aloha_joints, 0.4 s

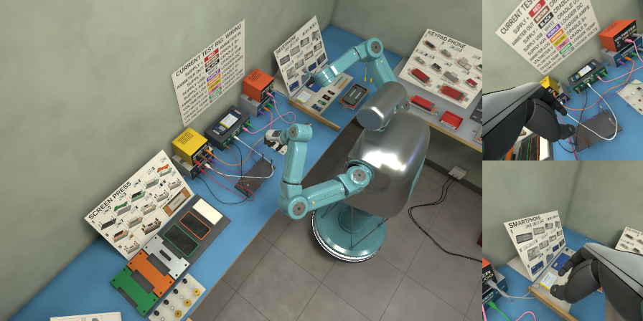R joints 145 19 -103 100 -86 115 -13, 535 -148 276, 44 1 -90, 2 -100 0, 11, tips 15 28 124, 15 66 125, 6 43 74. L joints 112 63 -46 118 -95 111 -128, 469 309 305, 1 -3 -100, -100 -7 0, 11, tips 15 -28 125, 15 -66 125, 6 -43 74. Torso joints 171. Base. Camera 122 1046 1474, 31 -43 -85, -82 -57 -1
[1.949, 1.100, -0.802, 2.051, -1.666, 1.938, -2.225, 0.12, 0.015, -0.028, 0.125, 0.015, -0.066, 0.125, 0.006, -0.043, 0.074, 2.526, 0.325, -1.798, 1.753, -1.507, 2.007, -0.222, 0.12, 0.015, 0.028, 0.124, 0.015, 0.066, 0.125, 0.006, 0.043, 0.074, 0.171, 0.000, 0.000, 0.000]

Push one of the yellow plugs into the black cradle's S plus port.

[1.952, 1.096, -0.803, 2.053, -1.666, 1.941, -2.222, 0.12, 0.014, -0.028, 0.124, 0.015, -0.065, 0.125, 0.006, -0.043, 0.074, 2.526, 0.330, -1.797, 1.755, -1.507, 2.006, -0.225, 0.12, 0.015, 0.028, 0.124, 0.016, 0.065, 0.125, 0.006, 0.044, 0.074, 0.171, 0.004, -0.029, -0.084]
